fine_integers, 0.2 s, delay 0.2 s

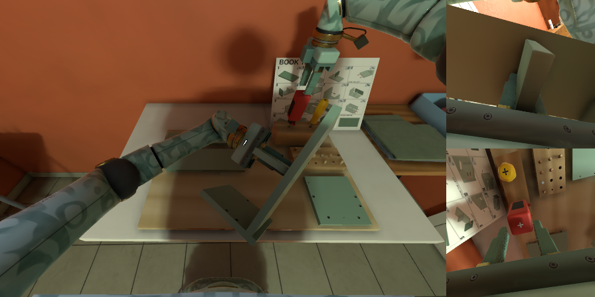R 648 -262 271, 1 0 -100, -100 1 -1, 42. L 371 -142 223, -70 -72 2, -54 51 -67, 15. Base. Head 0 50. Camera 150 0 555, 64 0 -77, 0 -100 0
64751,-26234,27074,-22039,22335,-57,4228,37109,-14243,22292,563,-16817,11934,1456,0,0,0,25,8722

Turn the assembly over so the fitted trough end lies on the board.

58379,-31915,25453,-22375,24434,-2643,1698,36950,-14344,22181,-2054,-17238,14072,0,11,-4,-2,26,8722
